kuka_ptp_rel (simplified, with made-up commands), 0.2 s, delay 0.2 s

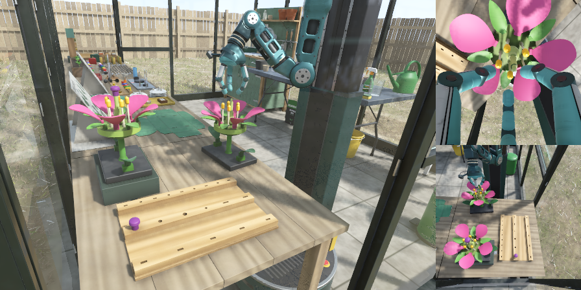R joints 45 -6 142 29 -106 149, 291 -143 290, -2 1 -100, -100 -3 2, 41, tips 0 -29 152, 25 14 152, -24 14 153. Torso joints 826. Base. Camera 902 645 509, -53 -74 -41, -82 56 4

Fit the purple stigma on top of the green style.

PTP_REL {A1 -8.33, A2 2.41, A3 -6.59, A4 -2.71, A5 4.32, A6 2.30}
GRIP(42.2)
